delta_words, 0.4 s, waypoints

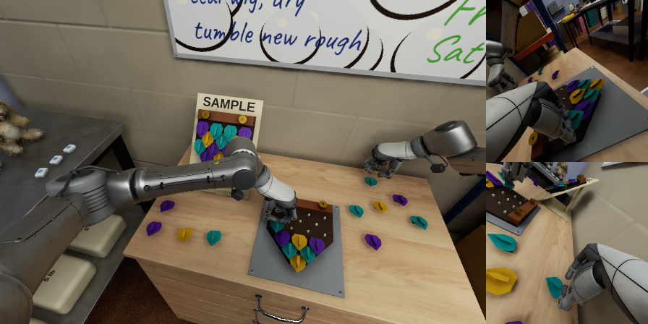R 446 589 553, -1 100 7, -85 -5 52, 4, tips 17 36 122, 18 66 124, 7 47 80, -11 44 71. L 96 588 370, -2 100 -8, -99 0 16, 0, tips 18 -42 122, 19 -60 123, 7 -48 68, -11 -47 60. Base. Camera 636, 0 69 72, 100 0 0

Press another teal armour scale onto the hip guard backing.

R left 2 down 18 close 1t500500500i500500500m500500499r500500499 L left 4 down 10 away 2t502476488i505522486m500500500r500500500 B500500500
